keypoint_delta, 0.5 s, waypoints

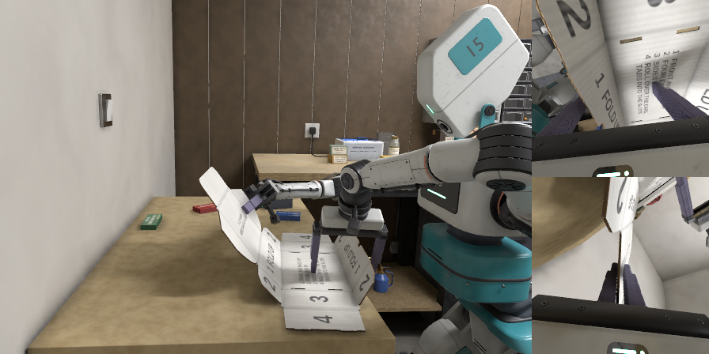R -53 284 1051, -23 0 -97, 74 -66 -17, 12. L 191 388 939, -1 93 38, -100 -3 3, 128. Base. Camera 404, 0 18 98, 100 -2 0

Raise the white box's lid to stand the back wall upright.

R530452498554525492560551501 L499505500502505501511498496 B500500500
